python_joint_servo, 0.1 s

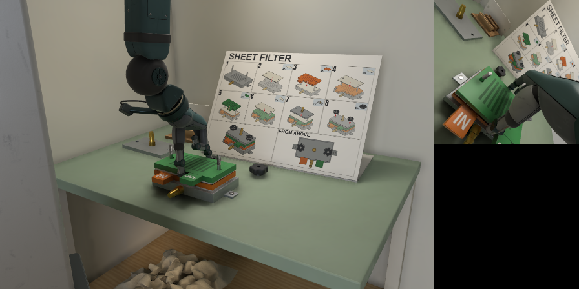R joints 72 63 122 -43 -14, 201 -415 56, -13 -7 -99, 48 -87 0, 61, tips 16 -5 124, 15 97 126, 7 45 63. Torso joints 867. Base. Camera -528 -105 361, 85 -42 -32, -45 -89 -2
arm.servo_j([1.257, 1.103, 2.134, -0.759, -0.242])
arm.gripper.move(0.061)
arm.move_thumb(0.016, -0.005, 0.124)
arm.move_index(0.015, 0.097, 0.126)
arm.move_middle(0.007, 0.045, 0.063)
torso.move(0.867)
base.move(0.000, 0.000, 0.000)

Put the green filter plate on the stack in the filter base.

arm.servo_j([1.258, 1.082, 2.151, -0.759, -0.241])
arm.gripper.move(0.065)
arm.move_thumb(0.016, -0.010, 0.123)
arm.move_index(0.015, 0.101, 0.125)
arm.move_middle(0.007, 0.045, 0.062)
